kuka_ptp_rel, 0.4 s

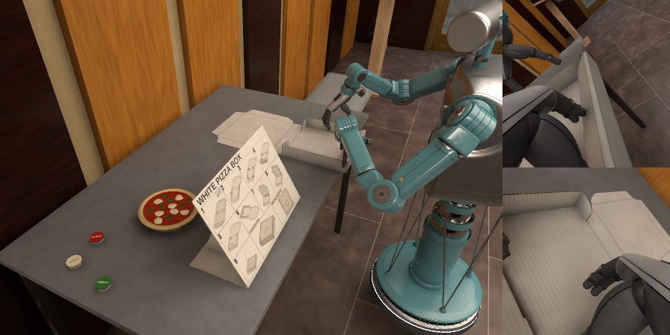R joints 56 19 -41 100 41 -101 29, 510 -95 80, -29 -4 -96, 89 35 -29, 80, tips 15 -1 125, 21 94 126, 4 94 126. L joints 41 29 -37 113 63 -81 -25, 439 81 47, 0 -3 -100, -24 97 -3, 96, tips 16 8 123, 21 -104 125, 4 -106 125. Torso joints 259. Base. Camera 206 1326 885, 37 -72 -59, -89 -45 -2

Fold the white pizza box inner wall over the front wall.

R: PTP_REL {A1 -5.75, A2 -0.10, A3 1.28, A4 9.47, A5 -3.68, A6 -3.60, A7 13.06}
R: GRIP(67.8)
R: SET_thumb({thumb_x 0.1, thumb_y 3.9, thumb_z 0.4})
R: SET_index({index_x -0.1, index_y -9.5, index_z 0.1})
R: SET_middle({middle_x 0.1, middle_y -6.2, middle_z 0.0})
L: SET_thumb({thumb_x -0.4, thumb_y 5.9, thumb_z -1.4})
L: SET_index({index_x 0.2, index_y -1.4, index_z 0.4})
